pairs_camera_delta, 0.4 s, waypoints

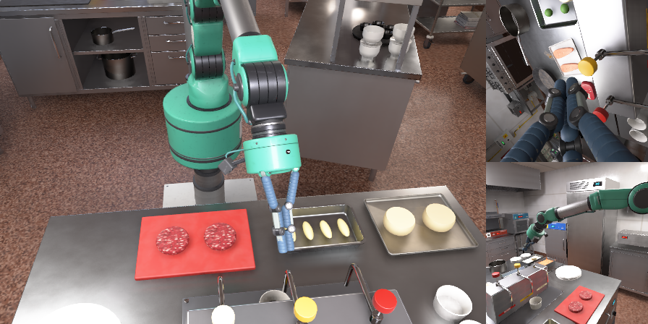R 76 152 686, 14 99 0, -48 7 87, 2. Camera 1894, 0 -76 -65

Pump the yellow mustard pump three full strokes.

position x=+48 y=+68 z=+0 rotation rx=-1.7 ry=-1.4 rz=-1.7 grip=-2
